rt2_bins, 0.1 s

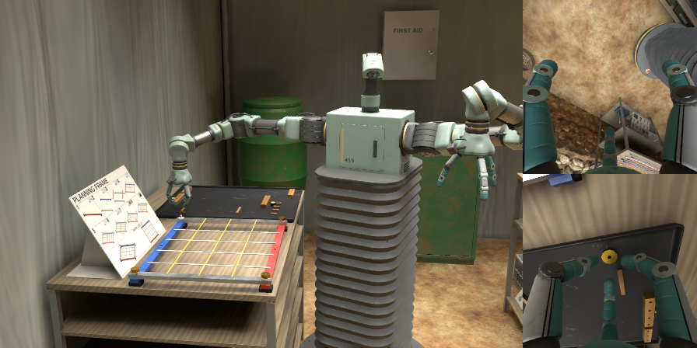R 201 -740 60, 0 -1 -100, -32 -95 1, 36, tips 0 -26 146, 22 13 146, -23 13 146. L 383 415 328, 0 0 -100, 0 -100 0, 142, tips 0 82 147, 71 -41 147, -71 -41 147. Base. Camera 1870 638 743, -83 -49 -26, -51 86 -2

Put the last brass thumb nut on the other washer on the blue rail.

0 128 128 128 128 128 128 184 128 128 128 128 128 128 128 128 128 128 128 128 128 128 128 0 128 128 128 128 128 128 128 128 128 128 128 128
